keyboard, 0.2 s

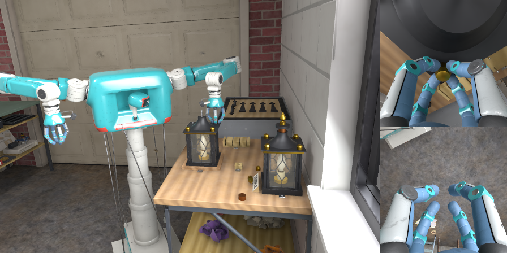R -600 419 1237, 0 100 0, -72 0 -69, 22, tips 0 -18 123, 18 0 124, 0 18 124, -17 0 123. L 106 440 1476, 0 100 1, -99 0 10, 15, tips 0 14 122, 15 0 122, 0 -14 123, -13 0 122. Base. Camera 645, -2 30 95, 100 6 0

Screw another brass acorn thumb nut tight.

R> x1 L> a1 e24 x15
